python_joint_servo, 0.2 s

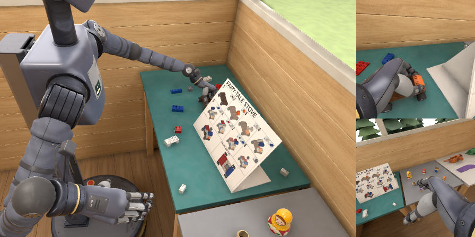R joints -29 38 88 129 -78 98 -142, 258 -442 1142, 30 64 -71, 90 -43 0, 96, tips 15 -12 123, 21 106 124, 4 106 125, -13 107 122, -28 104 102. L joints 35 47 -47 70 92 -29 14, 636 282 829, 11 -65 -75, -99 -15 -1, 14, tips 16 -26 124, 15 -65 125, 7 -45 63, -10 -43 56, -22 -41 51. Torso joints 731. Base. Camera 324 -821 1723, 9 74 -67, 100 -7 5
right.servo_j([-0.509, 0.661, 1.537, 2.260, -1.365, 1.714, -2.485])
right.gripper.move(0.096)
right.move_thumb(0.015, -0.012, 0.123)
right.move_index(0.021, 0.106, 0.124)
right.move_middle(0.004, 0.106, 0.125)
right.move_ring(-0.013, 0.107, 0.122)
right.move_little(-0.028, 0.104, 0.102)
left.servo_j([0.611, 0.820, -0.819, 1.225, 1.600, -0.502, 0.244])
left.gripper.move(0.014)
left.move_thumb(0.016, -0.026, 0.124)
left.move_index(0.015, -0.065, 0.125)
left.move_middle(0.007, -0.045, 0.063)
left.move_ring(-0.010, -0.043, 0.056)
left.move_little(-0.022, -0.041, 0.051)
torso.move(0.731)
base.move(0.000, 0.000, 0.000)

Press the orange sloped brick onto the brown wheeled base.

right.servo_j([-0.509, 0.664, 1.535, 2.261, -1.366, 1.713, -2.482])
left.servo_j([0.612, 0.826, -0.827, 1.234, 1.583, -0.504, 0.269])
left.gripper.move(0.000)
left.move_thumb(0.016, -0.034, 0.122)
left.move_index(0.017, -0.057, 0.123)
left.move_middle(0.007, -0.045, 0.062)
left.move_ring(-0.010, -0.042, 0.056)
left.move_little(-0.021, -0.040, 0.052)
